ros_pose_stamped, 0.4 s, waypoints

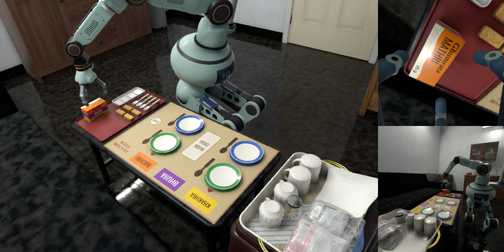R -358 -540 551, 0 -1 -100, 100 -1 0, 95, tips 0 -56 147, 48 28 146, -48 28 147. Base. Camera 798 -1058 1240, -56 56 -62, 75 66 -8
pose: {position: {x: -0.3580, y: -0.5396, z: 0.5512}, orientation: {x: 0.710, y: 0.704, z: -0.006, w: 0.003}}
gripper: {position: 0.0952}
thumb: {thumb_x: 0.0000, thumb_y: -0.0559, thumb_z: 0.1466}
index: {index_x: 0.0481, index_y: 0.0277, index_z: 0.1464}
middle: {middle_x: -0.0480, middle_y: 0.0276, middle_z: 0.1466}
base: {forward: 0.0000, left: 0.0000, turn_left: 0.000}

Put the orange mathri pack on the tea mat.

pose: {position: {x: -0.3580, y: -0.5391, z: 0.5063}, orientation: {x: 0.713, y: 0.701, z: -0.005, w: 0.003}}
gripper: {position: 0.0953}
thumb: {thumb_x: 0.0000, thumb_y: -0.0559, thumb_z: 0.1461}
index: {index_x: 0.0485, index_y: 0.0278, index_z: 0.1463}
middle: {middle_x: -0.0475, middle_y: 0.0275, middle_z: 0.1466}
base: {forward: 0.0001, left: 0.0001, turn_left: 0.000}
